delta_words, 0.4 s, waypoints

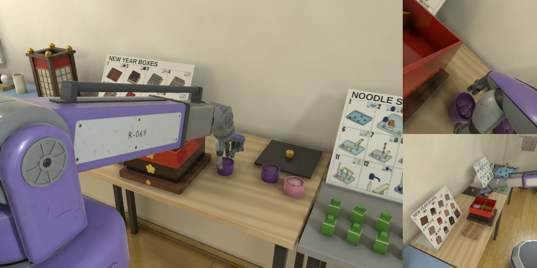R 76 571 943, 0 100 -1, 43 1 90, 68, tips 15 6 122, 23 89 123, 7 89 123, -8 31 78, -18 32 70. Base. Camera 619, 0 45 89, 100 0 0

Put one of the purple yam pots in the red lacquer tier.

R down 10 close 1t500502500i500499500m500499500r500499499l500500500 B500500500
